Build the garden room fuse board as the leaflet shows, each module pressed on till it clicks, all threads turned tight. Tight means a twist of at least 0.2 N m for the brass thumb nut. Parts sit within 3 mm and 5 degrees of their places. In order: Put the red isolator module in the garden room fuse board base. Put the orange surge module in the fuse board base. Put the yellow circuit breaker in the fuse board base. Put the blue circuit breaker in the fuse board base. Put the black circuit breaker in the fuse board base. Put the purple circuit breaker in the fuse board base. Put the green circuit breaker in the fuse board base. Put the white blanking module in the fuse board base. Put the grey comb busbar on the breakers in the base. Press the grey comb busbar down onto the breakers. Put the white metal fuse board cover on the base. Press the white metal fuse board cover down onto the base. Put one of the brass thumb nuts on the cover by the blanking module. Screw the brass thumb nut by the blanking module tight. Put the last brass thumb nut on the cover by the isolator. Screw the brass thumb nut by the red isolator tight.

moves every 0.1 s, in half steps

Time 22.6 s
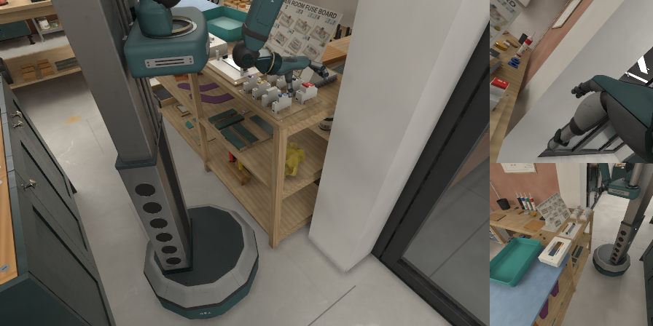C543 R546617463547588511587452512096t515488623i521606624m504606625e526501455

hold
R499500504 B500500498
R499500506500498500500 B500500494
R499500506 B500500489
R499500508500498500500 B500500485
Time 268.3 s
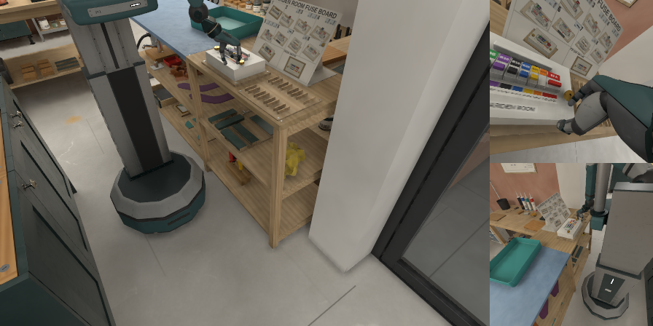C543 R480636554500600500600500506022t515519625i515569625m506543574e437497548

R496500531500492500500
R505500530500492500500i500503500
R514500524i499505501
R521500516
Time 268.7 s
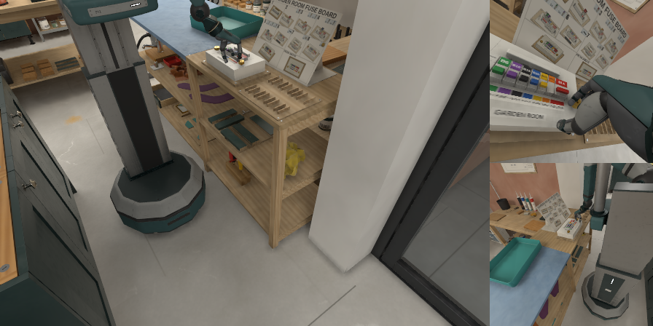C543 R482636560500600500599500510023t515519625i516570625m506543574e437497551

R528500507i500504501
R530500497i499505500
R525500483500504500500i499506500
R518500474500506500500i499506500
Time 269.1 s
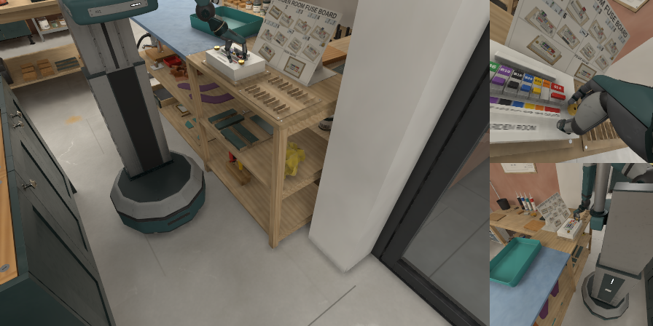C543 R487636559500600500600500509025t515519625i516575625m506543574e438498551

R506498468500506500500i498505500
R494500467500506500500
R482500471500506500500i499499500
R474500480i500496500
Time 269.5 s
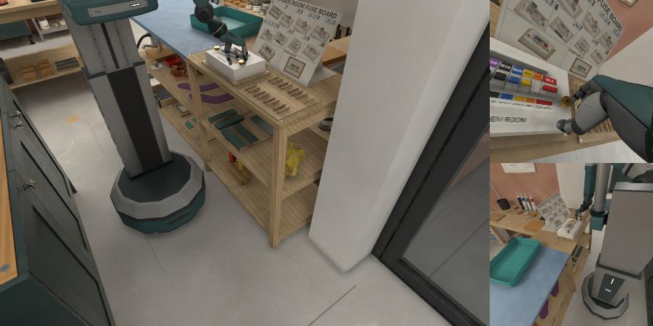C543 R486636554500600500600500505028t515519625i514581626m506543574e438498548

R472500493i500495500
R470500503i501492500
R474500515500496500500i502491500
R480500526500494500500i503489499
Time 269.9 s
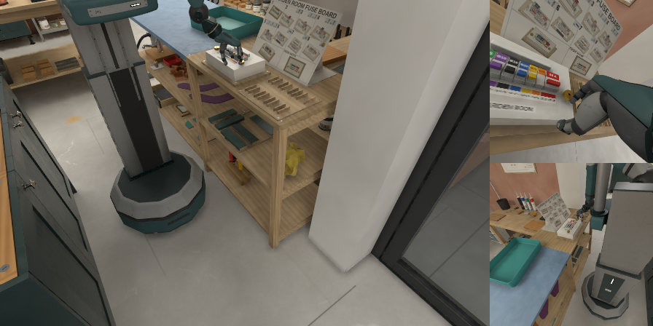C543 R481636553500600500600500505027t515519625i513579626m506543574e438497547

R490500536500492500500i503490499
R504502544498490500500i503493499
R517502536498492500500
R524500518i500502501
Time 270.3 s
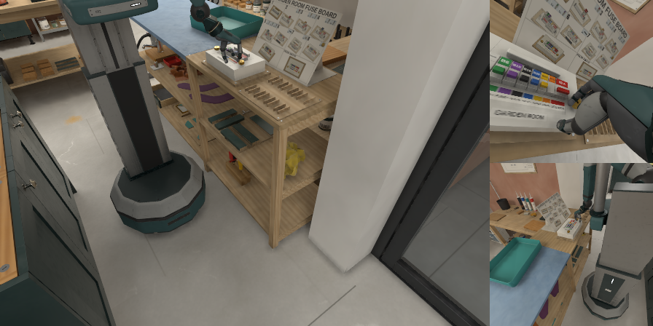C543 R482637560500600500599500511022t515519625i516569625m506543574e437497551

R525498506i499504501
R526498497500502500500i499505501
R524500486500504500500i498507501
R518500474500506500500i498507501
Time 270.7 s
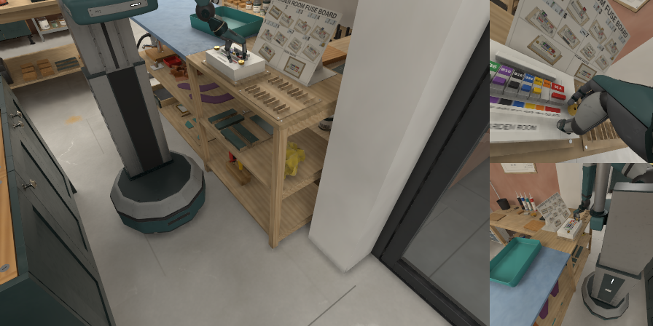C543 R487636559500600500600500509024t515520625i516573626m506543574e438498551

R506500468500508500500i498507500
R494500465500508500500
R482500471500506500500i499499499
R474500482i499496500
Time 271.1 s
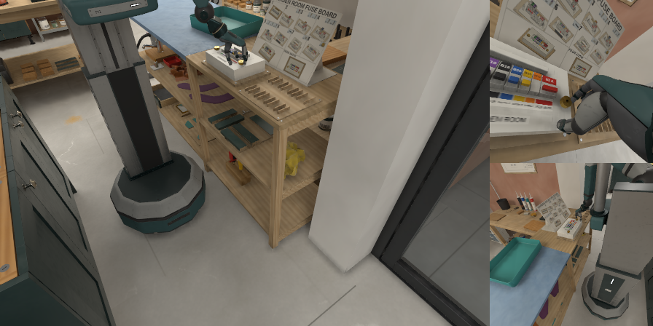C543 R486636554500600500600500505028t515520625i514581625m506543574e438498548

R472500493i500495500
R470500501i501493500
R474500513500496500500i502491499
R480502526500494500500i502489499
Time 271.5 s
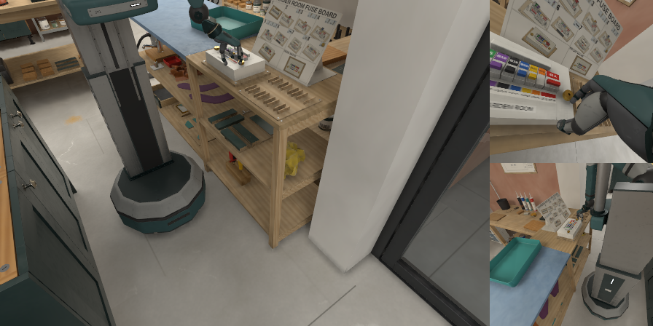C543 R481636553500600500600500505028t515519625i513580625m506543574e438497547

R490502536500492500500i503490499
R502502544498490500500i502493500
R517500536498492500500
R524500518i500502501
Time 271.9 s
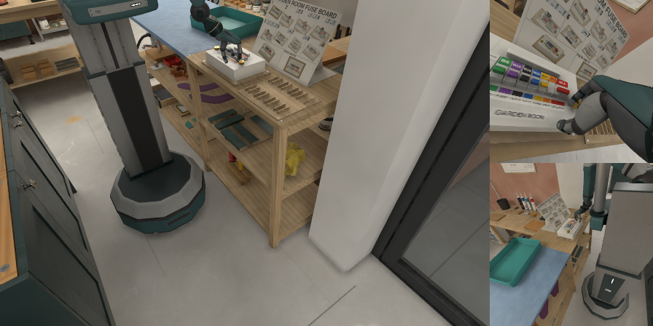C543 R481637560500600500599500510022t515519625i516569625m506543574e437497551

R525500506i500504501
R526500497500502500500i500505501
R526500485500504500500i499507501
R518500476500506500500i499507500
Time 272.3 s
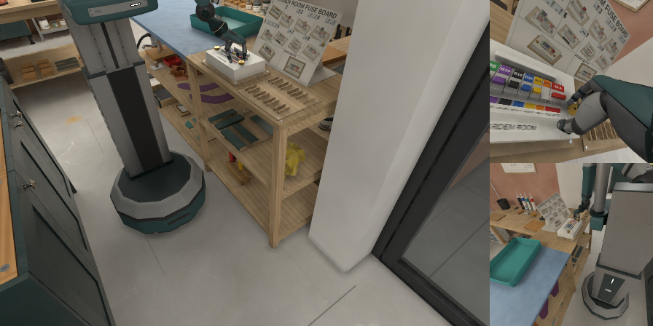C543 R487637559500600500600500509024t515520625i517573626m506543574e438498551

R509500480i498506500
R502500487i498502499
hold
Ri499498500
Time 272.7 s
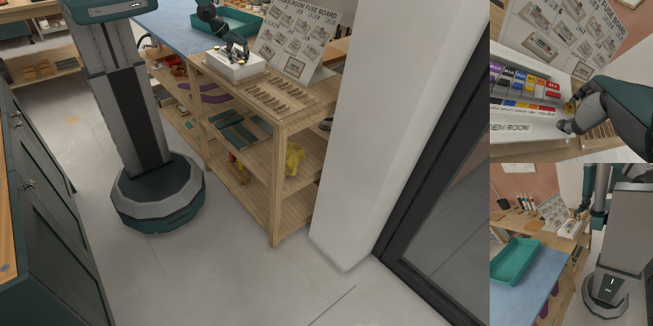C543 R488637557500600500600500508026t515520625i515578625m506543574e438499549

R497500496
R494500487500502500500i500497500
R490500479500506500500i500496500
R484500479
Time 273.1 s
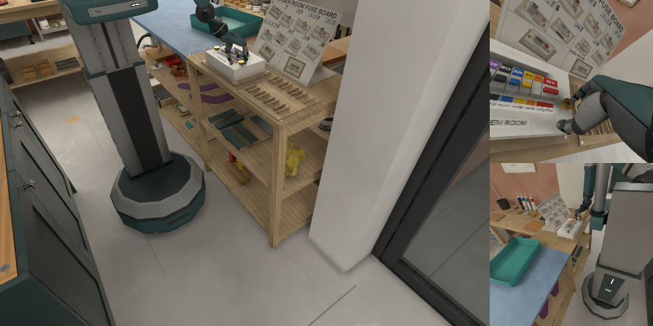C543 R487637554500600500600500505027t515519625i514579626m506543574e438498548

R476500482500504500500i501494499
R470500493i501492499
R468500504500498500500
R475500517500496500500i502492499
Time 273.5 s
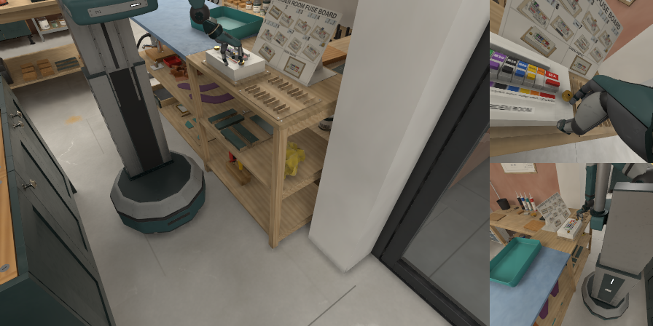C543 R481637553500600500600500505025t515519625i514575625m506543574e438497547

R483500528500494500500i502493499
R496500531500492500500i502496500
R506500531500492500500i501500501
R515500526500494500500i500503501
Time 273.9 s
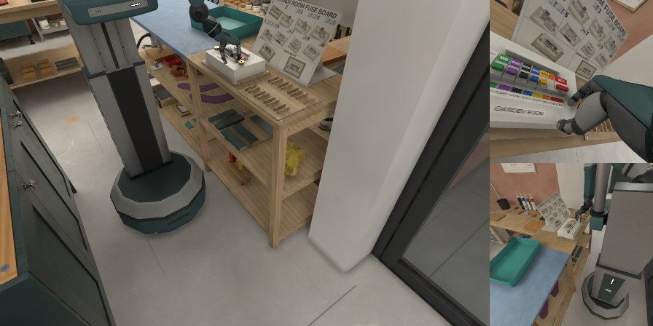C543 R481637559500600500600500510022t515519625i516570625m506543574e438497550

R522500518500496500500i500505501
R528500507i499504500
R528498495500502500500
R523500484500504500500i499503500
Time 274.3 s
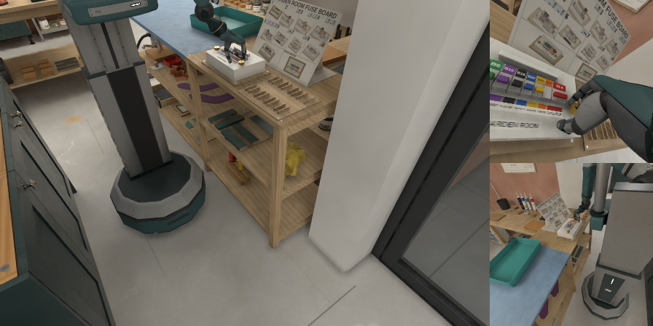C543 R486637560500600500599500510024t515520625i516573625m506543574e438498551

R516500475500506500500
R504500469500508500500
R492500467500508500500
R481500473500506500500i499498500
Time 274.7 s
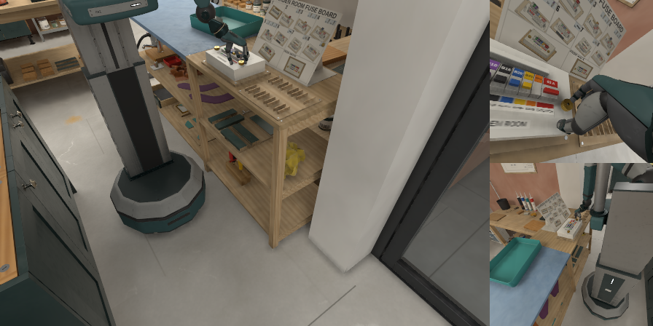C543 R487637555500600500600500506027t515520625i515579626m506543574e438498548

R474500480i499496500
R470500491i500494500
R468502502i501492500
R472502515500496500500i502491500
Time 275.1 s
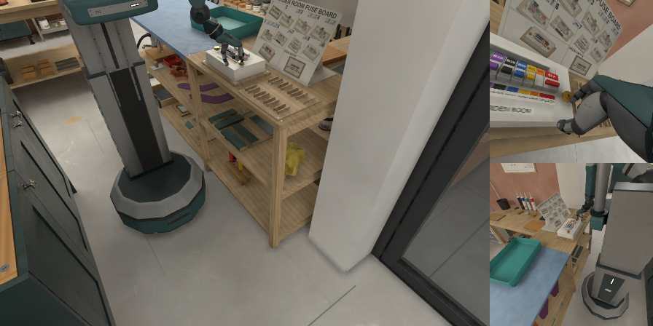C543 R482637553500600500600500505027t515519625i513580626m506543574e438498547

R478500526500494502500i502490499
R490500536500492502500i503491499
R503502540498490500500i502496499
R516502530i501500500
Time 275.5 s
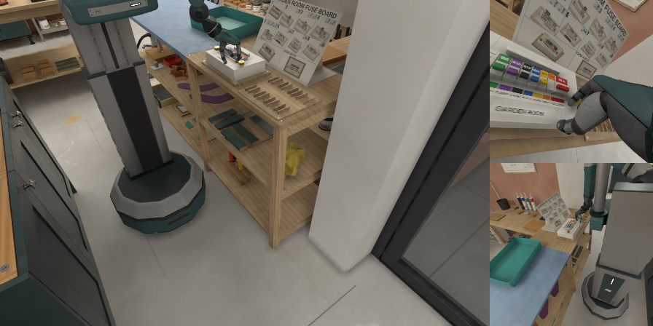C543 R481637559500600500599500510022t515519625i516569625m506543574e438498550

R523500516500496500500i500503501
R525498506i499504501
R526500497500502500500i499505501
R523500484500504500500i499506501
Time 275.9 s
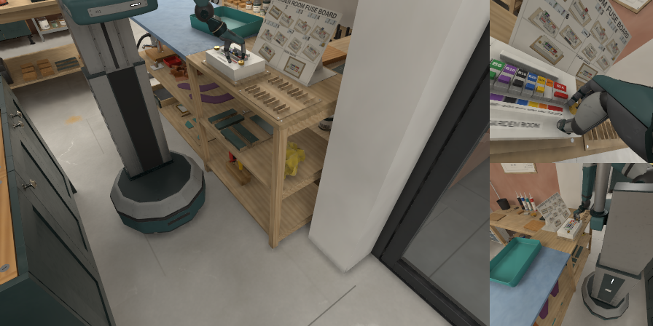C543 R485637560500600500599500511022t515520625i516570625m506543574e438498551

R518500474500506500500i499507500
R506500468500508500500i498506500
R492500467500508500500
R481500473500506500500i499499500
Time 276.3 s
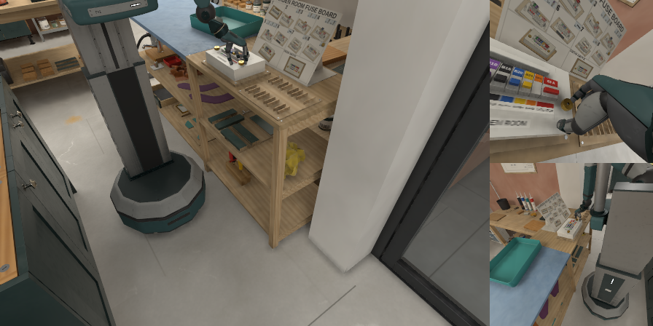C543 R487637554500600500600500506028t515520625i514580626m506543574e438499548

R474500482500504500500i500496500
R472502493i500494499
R470502501500498500500i501493499
R474500515500496500500i502491499
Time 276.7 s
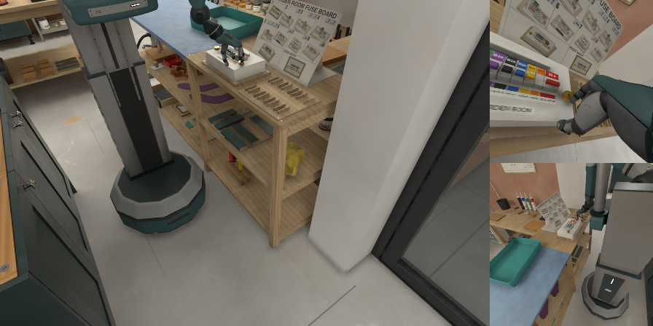C543 R482637553500600500600500505028t515519625i513580625m506543574e438498547

R478500526500494500500i502490500
R492500536500492500500i502492500
R505500538498490500500
R517500527i501500500
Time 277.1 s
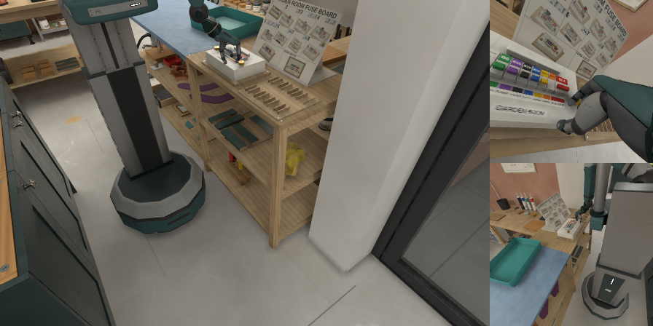C543 R481637559500600500599500510023t515519625i515570625m506543574e438498550

R523500516500496500500i500502500
R525500506500500500500i500504501
R528500497500502500500i499505501
R526500485500504500500i499507501
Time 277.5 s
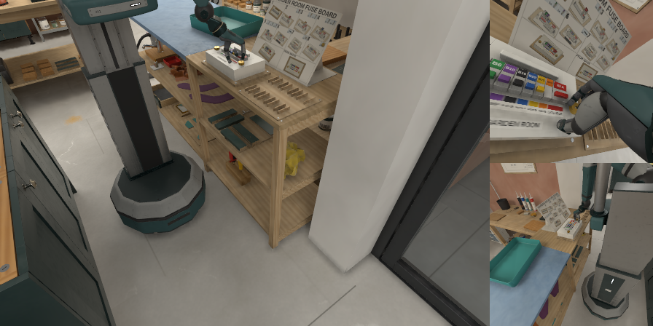C543 R486637560500600500599500510022t515520625i516570625m506543574e438499551

R518500476500506500500i499507500
R508500478i498506500
hold
hold
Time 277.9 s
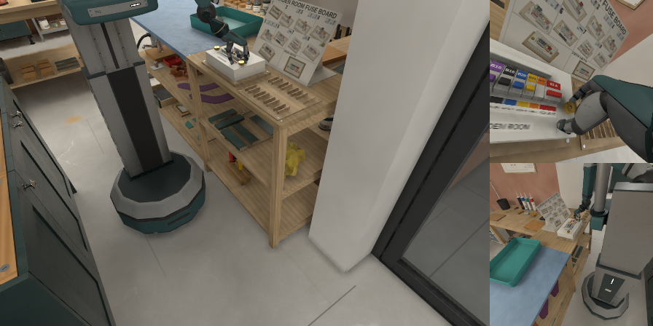C543 R488637557500600500600500508027t515520625i515578626m506543574e438499550

Ri499498500
Ri500497500
Ri500496500
hold
Ri501495500
Ri501494500
Ri501494499
hold
Ri501493499
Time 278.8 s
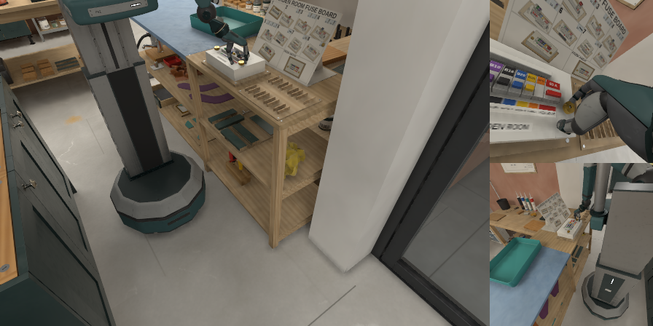C543 R488637557500600500600500508026t515519625i515577625m506543574e438499549

R495500497
R495500493500502500500
R492500489i500492499
R492500487500504500500
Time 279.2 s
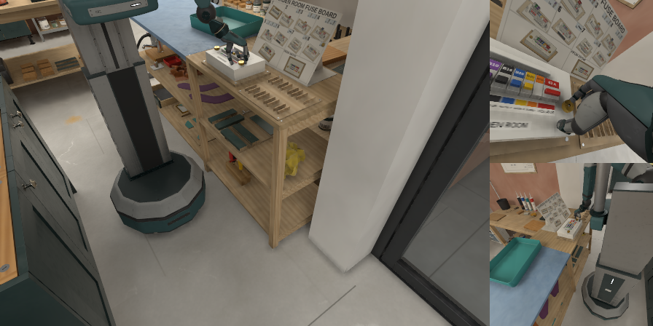C543 R487637556500600500600500507026t515519625i515578626m506543574e439499549

R491500485i500491499
R490500488i501490499
R486500492500502500500i501489499
R485500495
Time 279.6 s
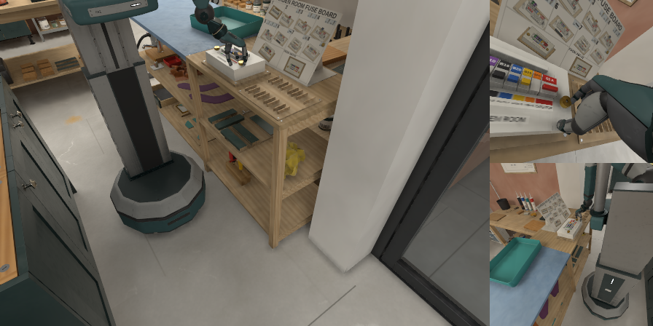C543 R486637554501600500600499505026t515519625i514577626m506543574e438499547

R485500495
R483500495i502489499
R484500499i502489499
R484500503i502489498
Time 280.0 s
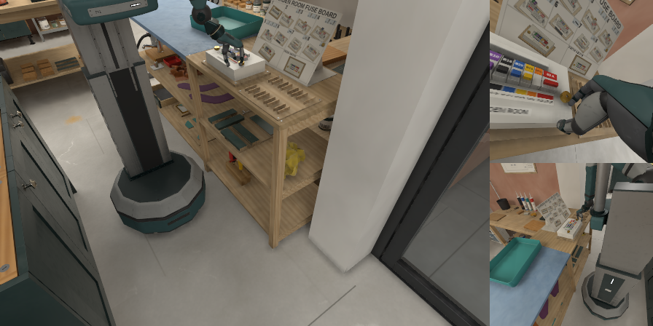C543 R484637552500600500600500504023t515519625i515571625m506543574e438498547

R487500506
R489500506i501500500
R489500504i500504501
R491498506500498500500i499508502
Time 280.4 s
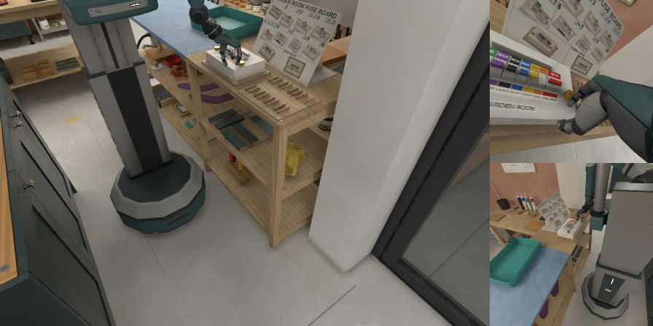C543 R481637553500600500600500505021t515520625i516568625m506543574e438498547

R494498509i499507501
R494500511500498500500
R494500511500496500500i500504500
R494500513i500504500
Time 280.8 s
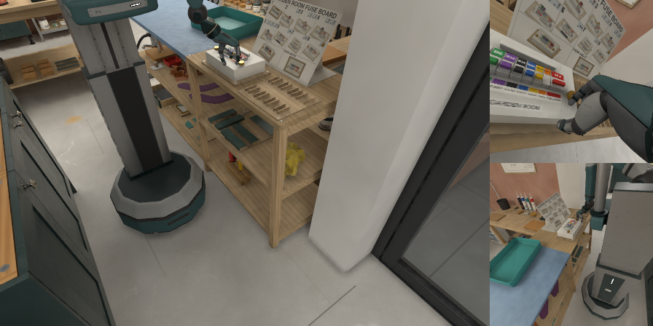C543 R479637555500600500600500507023t515520625i515572625m506543574e438498548

R499500514i500504500
R502502514500496500500i500505500
R504502513
R506500513
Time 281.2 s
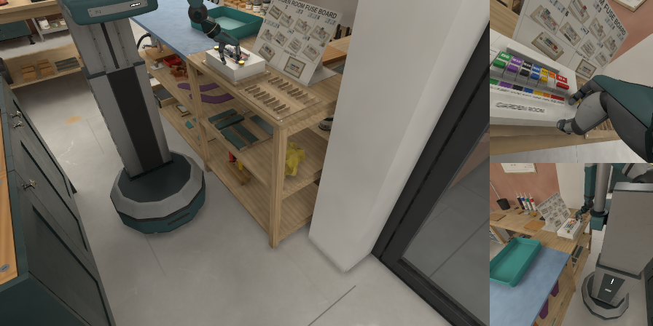C543 R480637558500600500600500509024t515519625i515573625m506543574e438498550

R506500513500498500500i500505501
R508500511
R512500508500498500500
R513500506i500505501
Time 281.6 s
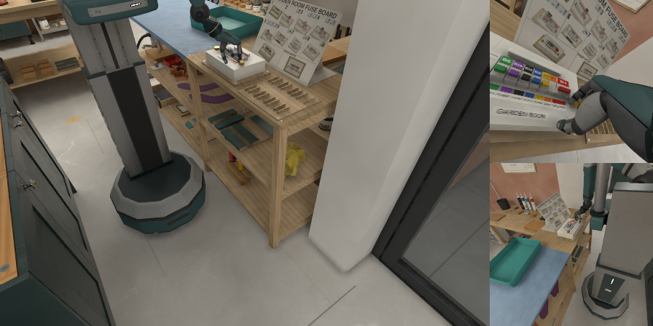C543 R481637560500600500599500510025t515519625i516575626m506543574e438498551

R511500506i499504500
R511500504i499503500
R512500500
R511500496i499501500
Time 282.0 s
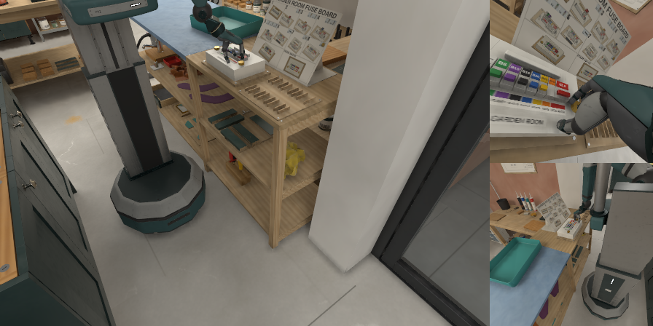C543 R484637561500600500599500511026t515519625i515577626m506543574e438498552

R511500496i499501500
R511500494i499500500
R511500494500502500500i500499500
R508500490i500498500
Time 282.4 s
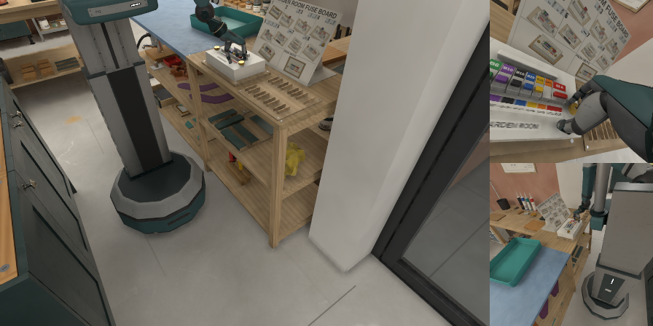C543 R486637560500600500600500510026t515519625i515576626m506543574e438499551

R506500487500502500500
R505500485500504500500
R498500500500500500500i498499499
R494500503
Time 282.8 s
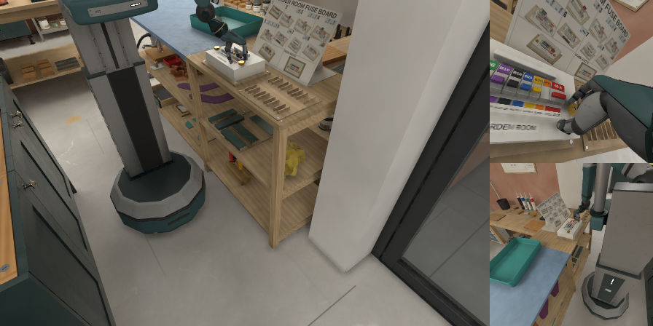C543 R486637560500600500599500510025t515519625i515576625m506543574e438499551

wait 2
Ri499497500
hold
R500492498
R500480502i500496500
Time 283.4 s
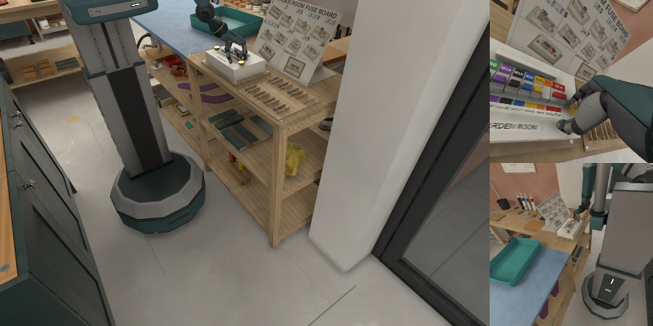C543 R486637560500600500599500510026t515519625i514576625m506543574e438499551

R509478496
R523486482500504500500
R526504477500506502500t500504499i501496499
R518520487t501513498i502487498m500500498
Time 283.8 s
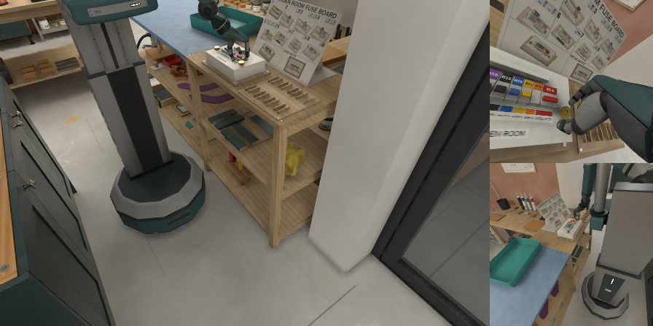C543 R490635557500600500600500508023t515520624i515572625m506543574e438497549

R505522495t500504499i501496499m500501500
Rt501512498i502488498m500500498
Rt499496501i499504501m500500502
Ri499505501
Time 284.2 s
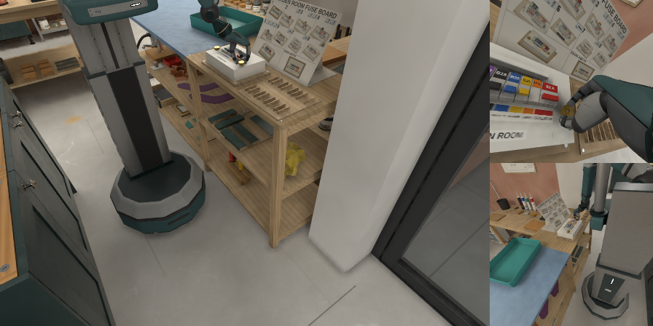C543 R491637557499600500600501507011t516529623i516566625m507543573e439500549

Ri498506501
R500500500t500503500i500496500m500501500
Rt501511498i501488498m500500497
Rt500505500i500495500m499500500
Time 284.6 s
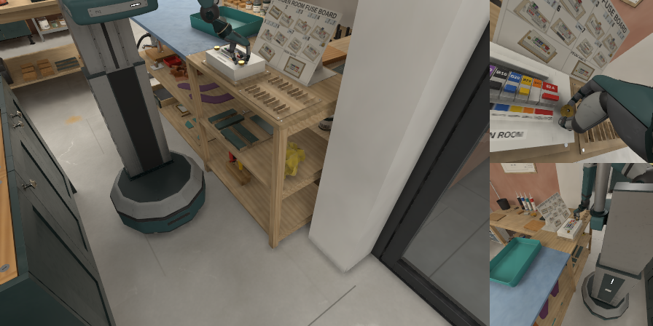C543 R491638557499600500600501507013t516528624i515567625m507544574e439500549

Rt500503500i500501500m500500501
Ri500496499m500500501
Rt500508498i501489497m500500497
Rt501513496i502483495
Rm500500497
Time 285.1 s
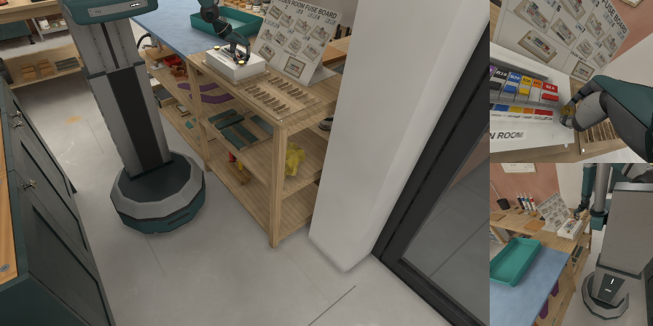C543 R491638557499600500600501507009t515530624i515565625m506543571e439500549

Rt502514496m500500497
Rm500500497
Rm500500497
Rm500500497
hold
Rm500500497
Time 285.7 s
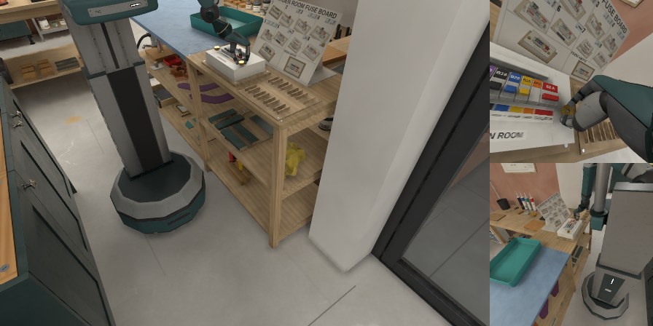C543 R491638557499600500600501507009t515530624i515565625m506544567e439500549

hold
hold
Rm500501498
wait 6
Rt501508498i502492498m500500501
Rt500496500i500504500m500500502
Rt498495500i501505500m500500503
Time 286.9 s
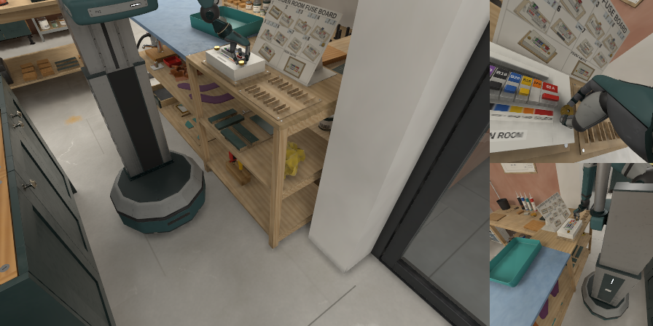C543 R491638557499600500600501507011t515530624i516566625m507545564e439500549

Rt493497500i506503500m500500503
Rt488502500i512498500m500500503
Rt486506500i514494500
Rt490508500i510492500m500500502
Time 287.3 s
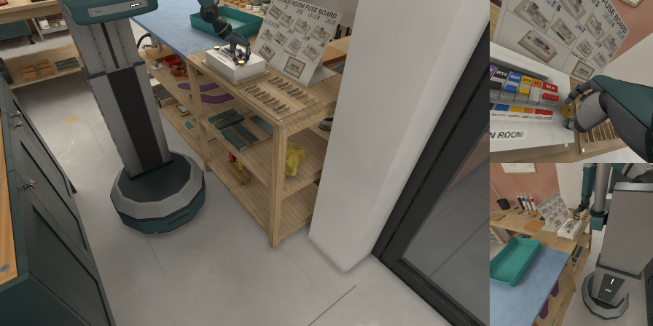C543 R491638557499600500600501507012t504529624i526567625m507544567e439500549

Rt499510500i502490499
Rt508514499i495486497
Rt513516497i492484494m500500501
Rt513509499i493489496
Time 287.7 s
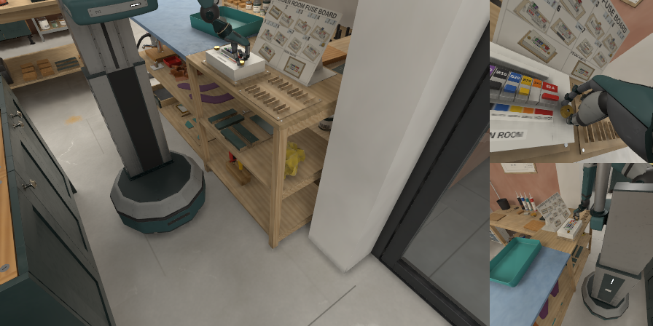C543 R491638557499600500600501507000t502537624i529558625m506544569e439500549

hold
Rt514509498
Rt514511497i494489495
Rt515512496
